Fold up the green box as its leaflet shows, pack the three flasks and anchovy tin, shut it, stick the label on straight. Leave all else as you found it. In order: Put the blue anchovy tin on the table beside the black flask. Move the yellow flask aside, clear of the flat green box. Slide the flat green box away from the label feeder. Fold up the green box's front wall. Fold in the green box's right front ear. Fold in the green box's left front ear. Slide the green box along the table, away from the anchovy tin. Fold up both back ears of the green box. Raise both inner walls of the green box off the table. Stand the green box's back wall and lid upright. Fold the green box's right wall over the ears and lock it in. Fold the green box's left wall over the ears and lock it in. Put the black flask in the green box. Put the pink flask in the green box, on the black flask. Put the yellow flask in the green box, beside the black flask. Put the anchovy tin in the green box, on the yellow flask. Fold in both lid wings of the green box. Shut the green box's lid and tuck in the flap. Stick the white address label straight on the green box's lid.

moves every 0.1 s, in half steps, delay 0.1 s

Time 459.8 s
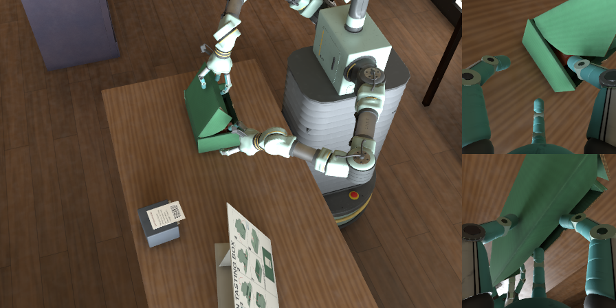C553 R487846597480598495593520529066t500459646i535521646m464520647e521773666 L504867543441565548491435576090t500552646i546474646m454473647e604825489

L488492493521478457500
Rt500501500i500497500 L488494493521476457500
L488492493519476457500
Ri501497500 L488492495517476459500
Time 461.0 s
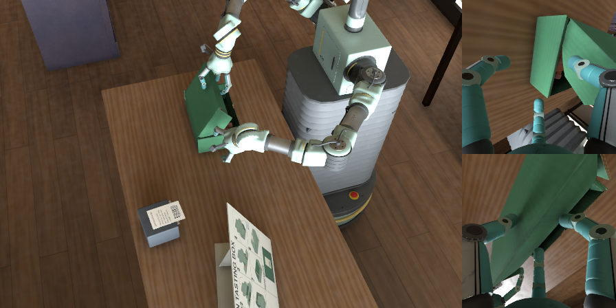C553 R487846597480598494593520529066t500459647i535521647m464520647e521773666 L499867543471580552424448539090t500552646i546474646m454473647e585819497

Ri502497500 L491510535509472457500
L491512533509474459500
L494508526508480471500
L497502518
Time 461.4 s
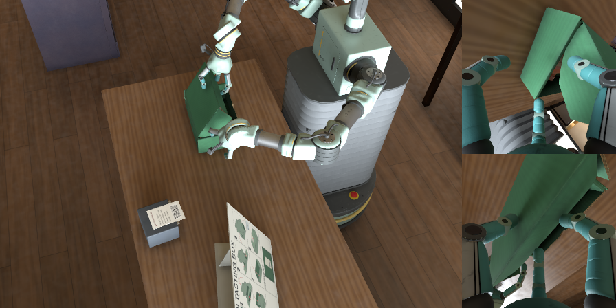C553 R487846597480598494593520529066t500459647i535520647m464520647e521773666 L498869548483583553409466524090t500552646i546474646m454473647e577817502

hold
hold
hold
R508502505500504500500 L499508510
R514504507500508500500 L497518516
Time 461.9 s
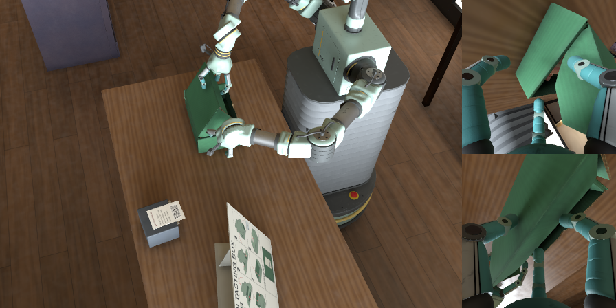C553 R487846597480598494593520529066t500459647i535520647m464520647e521773666 L497870550486583554406472518090t500552646i546474646m454473647e575817503

R516506507500510500500t500501500i502497500 L497526520
L497526518
L499524514
Rt500503499 L501520508
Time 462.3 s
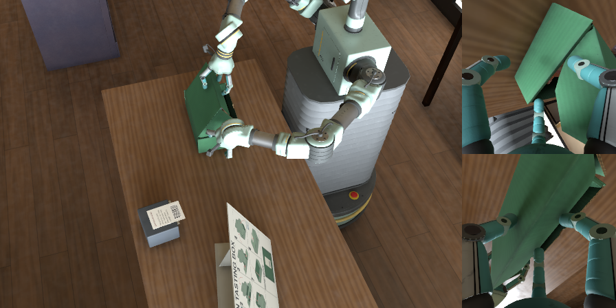C553 R489847598480598495595520525067t500458647i536520647m464520647e521773666 L496873552486583554406472518090t500552646i546474646m454473647e573819504

Rt500504499 L502520504
R504502504498500502500 L502518502m501500500
R508508507497500508500t500505499 L502518504
R515518509495500514500 Lm504499500
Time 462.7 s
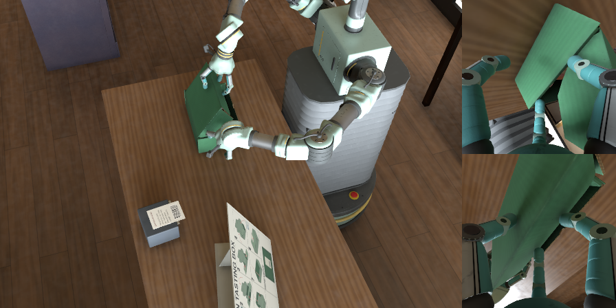C553 R489847598480598495595521525067t500457647i536520647m464520647e521773666 L496876553486582555406472518091t500553646i546474646m451474646e573820504

R523528510494500522500i501498499
R529538510492500525500t500505500 Lm505498501
R531546510492500525500t500505500i501498500 Lm506497501
R531550510492500523500t500505500i500498500 Lm507497501
